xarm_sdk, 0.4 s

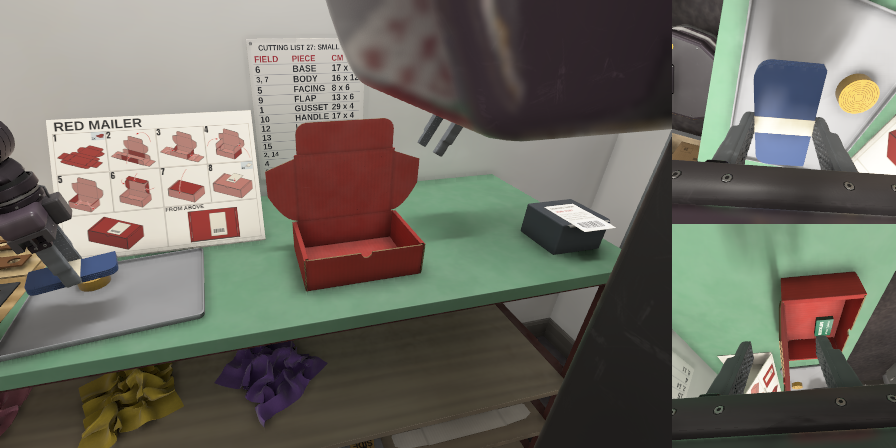R 530 -184 217, 0 50 -86, -100 0 0, 62. L 405 485 105, 6 -20 -98, 96 29 0, 56. Base. Camera -144 192 434, 85 -21 -48, -24 -97 0
right.set_servo_cartesian([529.9, -183.8, 216.6, -180.0, 30.2, -89.8])
right.set_gripper_position(476)
left.set_servo_cartesian([405.1, 484.7, 105.4, 179.8, 11.9, 106.8])
left.set_gripper_position(430)
base.move(0.0, 0.0, 0.0)

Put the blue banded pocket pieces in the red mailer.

right.set_servo_cartesian([531.1, -184.0, 215.9, -180.1, 30.2, -89.8])
left.set_servo_cartesian([414.6, 420.1, 114.2, 180.0, 12.0, 124.1])
left.set_gripper_position(402)
base.move(0.0, -0.1, 0.0)
